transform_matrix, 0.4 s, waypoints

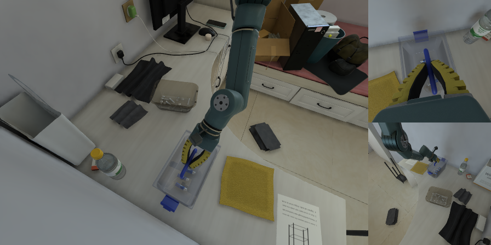R 41 234 159, 18 59 -79, 98 -3 20, 7. Base. Camera -22 400 687, 23 -48 -85, -89 -45 1
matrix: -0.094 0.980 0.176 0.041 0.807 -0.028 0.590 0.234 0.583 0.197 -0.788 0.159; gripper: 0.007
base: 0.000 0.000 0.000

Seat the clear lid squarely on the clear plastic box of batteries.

matrix: -0.098 0.979 0.180 0.041 0.803 -0.029 0.595 0.233 0.588 0.203 -0.783 0.152; gripper: 0.001
